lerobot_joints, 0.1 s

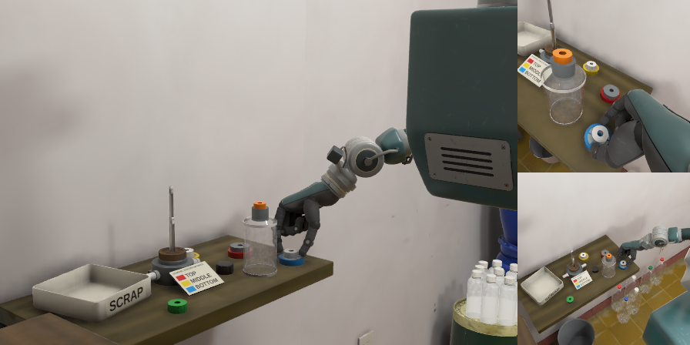R joints 68 62 -94 107 -111 27 -140, 510 -128 29, -12 39 -91, 95 32 1, 20, tips 15 22 124, 15 70 126, 7 44 64, -10 42 57, -22 41 52. Torso joints 730. Base. Camera -334 798 412, 70 -69 -19, -70 -71 0
{"j1.pos": 67.8, "j2.pos": 62.4, "j3.pos": -94.1, "j4.pos": 107.2, "j5.pos": -110.8, "j6.pos": 27.0, "j7.pos": -140.0, "grip.pos": 20, "thumb_x.pos": 14.6, "thumb_y.pos": 22.4, "thumb_z.pos": 124.4, "index_x.pos": 14.8, "index_y.pos": 69.8, "index_z.pos": 125.5, "middle_x.pos": 6.5, "middle_y.pos": 43.9, "middle_z.pos": 64.5, "ring_x.pos": -10.3, "ring_y.pos": 41.8, "ring_z.pos": 57.5, "little_x.pos": -22.2, "little_y.pos": 41.1, "little_z.pos": 52.1, "t1.pos": 729.8, "forward.pos": 0.0, "left.pos": 0.0, "turn_left.pos": 0.0}

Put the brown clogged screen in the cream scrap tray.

{"j1.pos": 68.6, "j2.pos": 63.0, "j3.pos": -93.7, "j4.pos": 108.2, "j5.pos": -110.2, "j6.pos": 28.1, "j7.pos": -139.9, "grip.pos": 21, "thumb_x.pos": 14.7, "thumb_y.pos": 22.6, "thumb_z.pos": 124.4, "index_x.pos": 14.8, "index_y.pos": 71.0, "index_z.pos": 125.5, "middle_x.pos": 6.5, "middle_y.pos": 44.9, "middle_z.pos": 71.5, "ring_x.pos": -10.3, "ring_y.pos": 40.8, "ring_z.pos": 63.5, "little_x.pos": -21.2, "little_y.pos": 40.1, "little_z.pos": 55.1, "t1.pos": 729.9, "forward.pos": 0.0, "left.pos": 0.0, "turn_left.pos": 0.0}
